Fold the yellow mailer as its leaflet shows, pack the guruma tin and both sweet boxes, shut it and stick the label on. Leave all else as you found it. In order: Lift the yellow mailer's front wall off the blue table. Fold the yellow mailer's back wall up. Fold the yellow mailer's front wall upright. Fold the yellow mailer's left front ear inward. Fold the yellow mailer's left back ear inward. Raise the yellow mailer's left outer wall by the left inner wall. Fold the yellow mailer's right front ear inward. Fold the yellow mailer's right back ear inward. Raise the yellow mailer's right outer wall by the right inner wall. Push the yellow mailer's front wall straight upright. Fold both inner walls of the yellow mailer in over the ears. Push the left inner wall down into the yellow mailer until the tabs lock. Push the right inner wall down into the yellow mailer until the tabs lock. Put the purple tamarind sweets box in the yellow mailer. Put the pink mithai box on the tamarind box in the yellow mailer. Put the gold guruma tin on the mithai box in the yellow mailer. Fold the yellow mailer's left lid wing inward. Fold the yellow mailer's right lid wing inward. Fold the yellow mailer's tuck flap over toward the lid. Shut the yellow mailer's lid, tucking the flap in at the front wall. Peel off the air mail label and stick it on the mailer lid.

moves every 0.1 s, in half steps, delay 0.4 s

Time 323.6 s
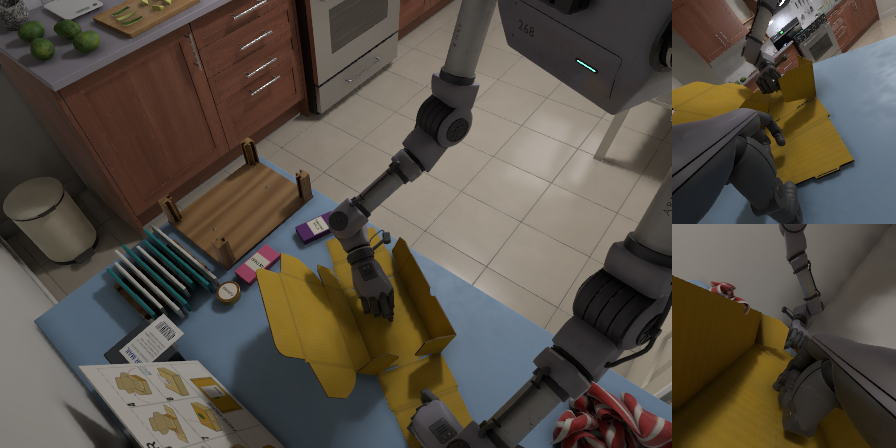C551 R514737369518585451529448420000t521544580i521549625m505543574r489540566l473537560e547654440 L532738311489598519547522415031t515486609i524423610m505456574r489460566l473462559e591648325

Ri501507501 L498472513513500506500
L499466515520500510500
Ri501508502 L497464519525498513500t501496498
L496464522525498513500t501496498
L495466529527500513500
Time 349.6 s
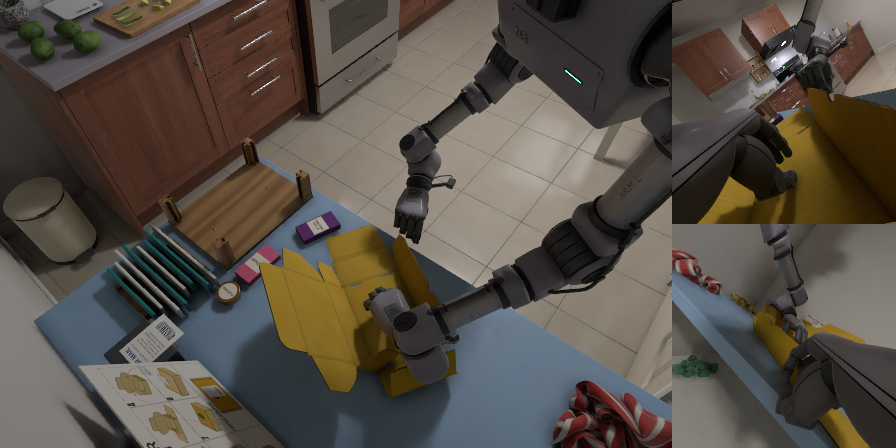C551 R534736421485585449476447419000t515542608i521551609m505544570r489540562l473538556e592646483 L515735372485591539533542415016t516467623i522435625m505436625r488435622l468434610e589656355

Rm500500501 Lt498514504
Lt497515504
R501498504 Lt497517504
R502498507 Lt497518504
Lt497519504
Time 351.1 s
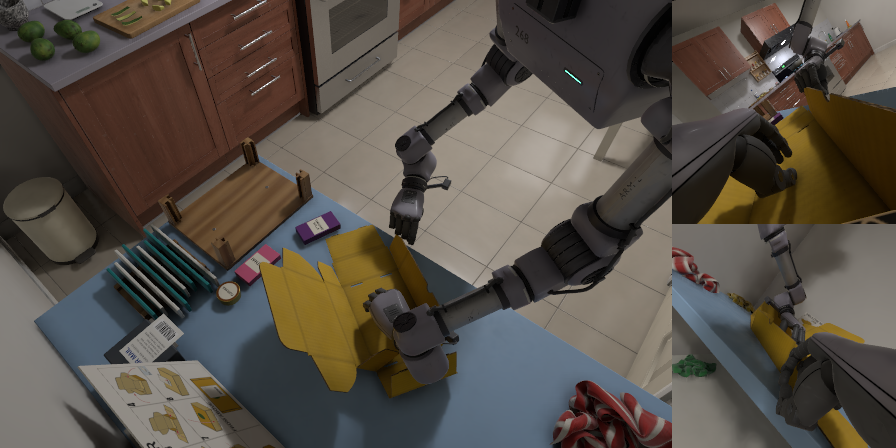C551 R530736420485585449476447419000t515541607i521552609m505544568r488541560l473539554e590647483 L515735372485591539533541415015t516466624i522435625m505436625r488435622l468434610e589656355

R455490463501490496500 Lt494528501
R464490456502484494500
R472492452502482494500t501502500
R482496447503480492500 Lt494528502
R496498444503478491500
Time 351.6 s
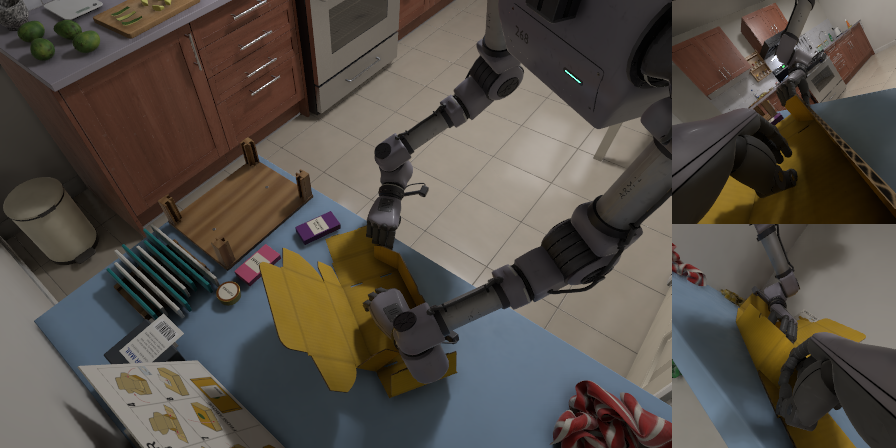C551 R516735413488585449478447418000t515541607i521551609m505543568r488541560l473539554e581652476 L515734372485591539533541415016t516467624i522435625m505436625r488435622l468434610e589656355

R508500446503476491500
R521500452501476492500
R531500458501478492500
R537500466501480492500
R536500474501480492500
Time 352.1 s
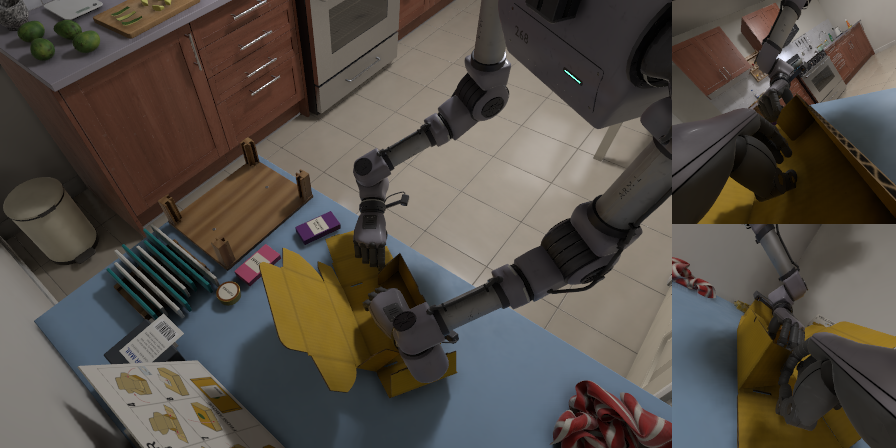C551 R511734398503586449491450414000t515541608i521551609m505544568r488541561l473539554e571656463 L515735373485591539534541415017t516468623i522435625m505436625r488435622l468434610e589656356

R532500486500484494500 Lt494529502
R532502492499488496500
R534502499499490496500
R527500501 L504518501
Lt494528502
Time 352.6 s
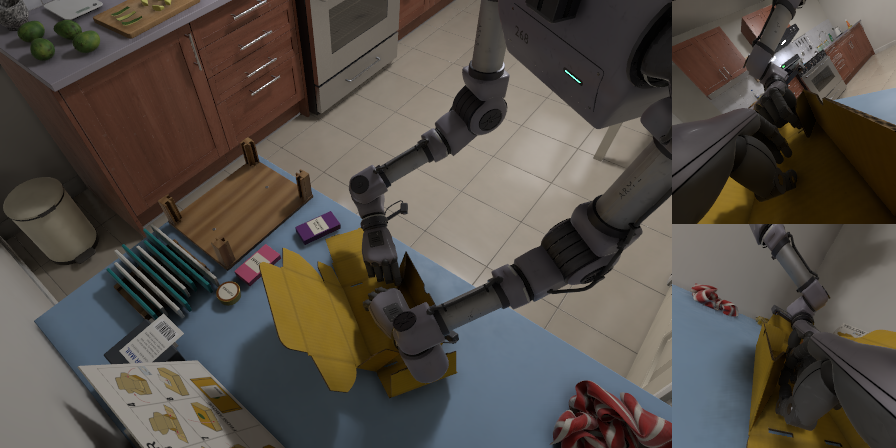C551 R520734389520585452504450414000t515541608i521551609m505544568r488541561l473539554e568657452 L515735373485591539534542415018t516468623i522435625m505436625r488435622l468434610e589656356

Lt494528503
hold
Lt494527502
Lt493528502
hold
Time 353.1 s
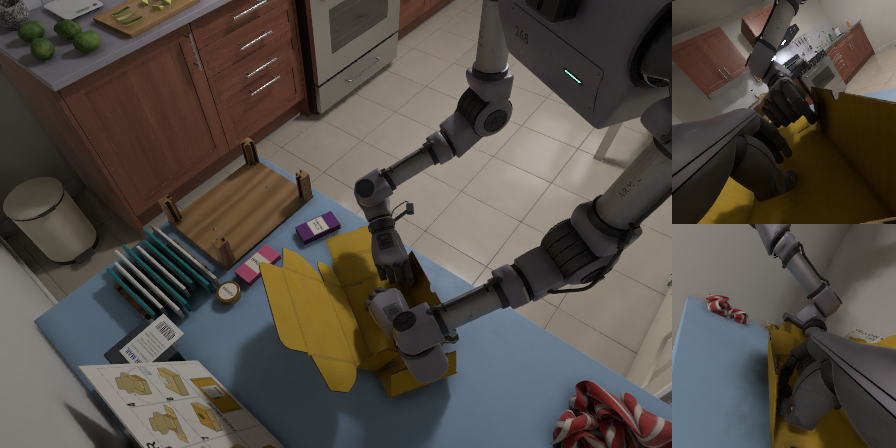C551 R526734388524585453508450414000t515541608i521551609m505544568r488541561l473539554e570657451 L515734373485591539534542415018t516469623i522435625m505436625r488435622l468434610e589656356

hold
Rt500501499i500499499
hold
Lt493529501
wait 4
R502502501
R503502499 Lt492529500
hold
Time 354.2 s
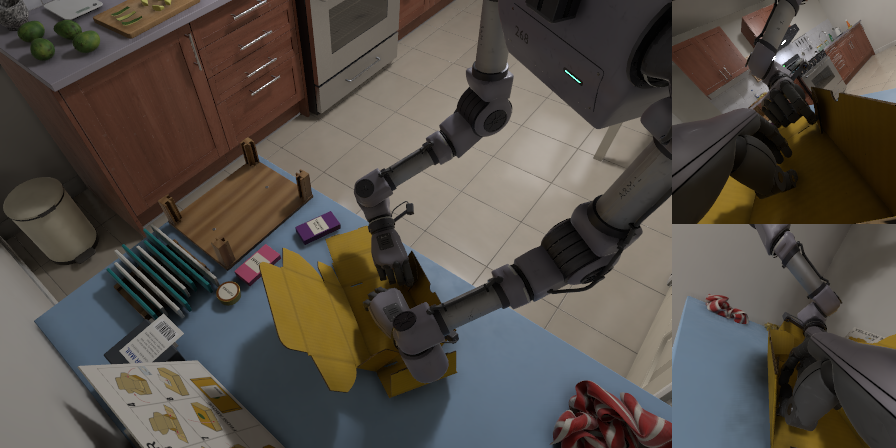C551 R526734388524585453508450414000t515541608i521552609m505544568r488541561l473539554e570657451 L515734372485591539534541415017t516468624i522435625m505436625r488435622l468434610e589656356

R502500501t501502500 Lt492529501
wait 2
Ri500498500
hold
Lt493528503
hold
Ri500499499
Lt493528502
hold
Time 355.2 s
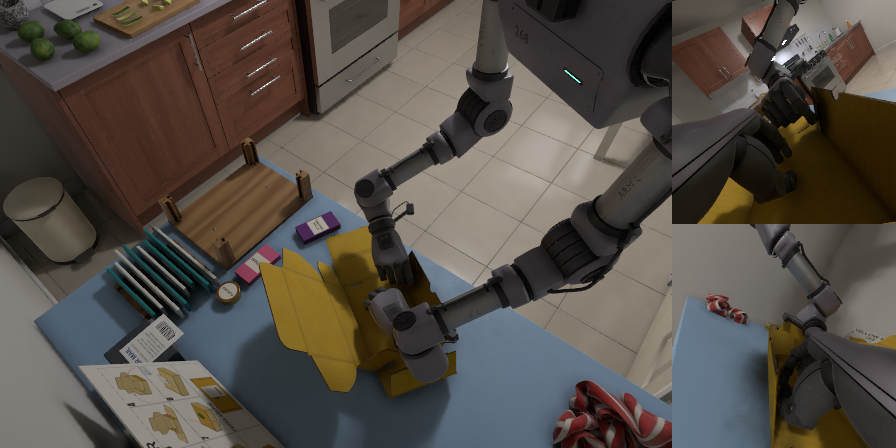C551 R526734388524585453508450414000t515542608i521551609m505544568r488541561l473539554e570657450 L515735373485591539534542416019t515469622i522435625m505436625r488435622l468434610e589656356

R480500502501506503500
R447496501504516506500
R427492504506526508500
R425488508506530508500
R430488520507532509500
